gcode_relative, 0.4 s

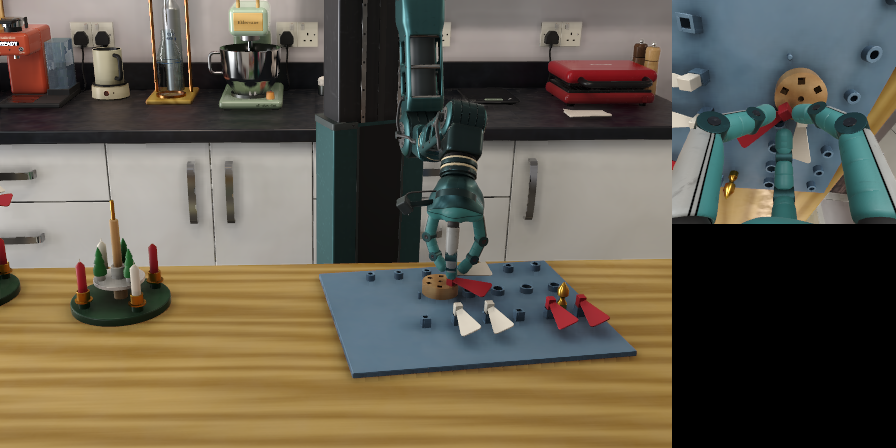R 452 -124 65, -2 2 -100, -81 59 3, 20, tips 0 -18 152, 16 9 152, -16 9 152. Base. Camera 1501 -803 600, -86 38 -35, 40 92 1

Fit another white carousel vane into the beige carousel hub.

G91 G1 X30.7 Y-15.4 Z15.1 A-0.6 B-0.3 C-13.3 S22.1
M100 (thumb) 0.0 -0.8 1.0
M100 (index) 1.4 1.4 1.0
